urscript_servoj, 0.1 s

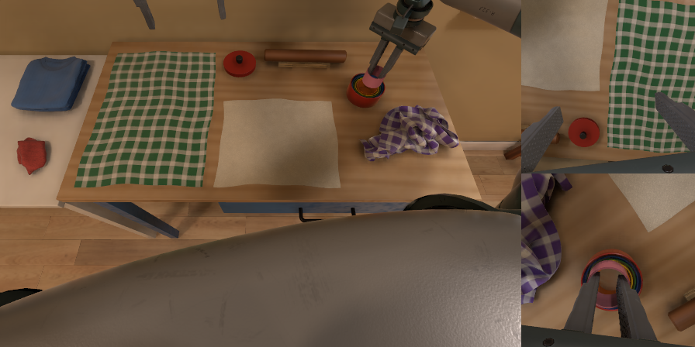R joints 68 65 -72 101 -99 90 -89, 567 -454 947, 0 1 -100, 84 54 0, 24. L joints 96 16 -78 90 -84 104 -105, 608 23 1162, 0 0 -100, 0 100 0, 128. Torso joints 768. Base. Head -13 66. Camera 114 -15 1469, 39 -9 -92, -22 -98 0
servoj([1.1946, 1.1387, -1.2627, 1.7586, -1.7264, 1.5622, -1.5447]) # right
rq_move(208) # right
servoj([1.6833, 0.2866, -1.3529, 1.5673, -1.4629, 1.8190, -1.8362]) # left
rq_move(0) # left
set_torso([0.768])
set_base([0.000, 0.000, 0.0000])
set_head([-0.2209, 1.1518])

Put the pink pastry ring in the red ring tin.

servoj([1.1750, 1.1053, -1.2710, 1.6642, -1.7571, 1.5258, -1.6047]) # right
rq_move(199) # right
